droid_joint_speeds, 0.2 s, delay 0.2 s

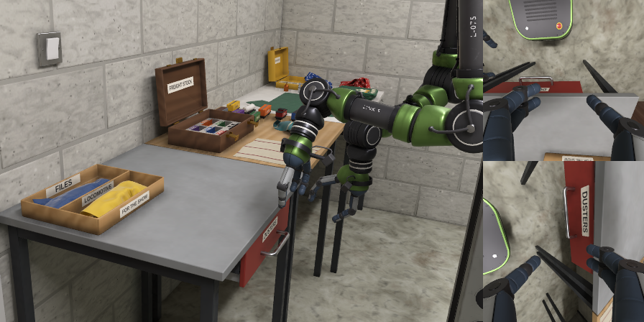R joints -56 -13 92 4 -81 55, 310 9 817, 58 0 -81, 81 0 58, 69, tips 0 -44 146, 12 42 147, -12 43 147. L joints -15 -19 114 -37 -93 -83, 360 208 918, 10 -8 -99, 14 99 -7, 69, tips 0 44 145, 12 -42 147, -12 -42 147. Torso joints 777. Base. Camera 83 1296 1381, 33 -89 -33, -93 -37 5

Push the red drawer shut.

done
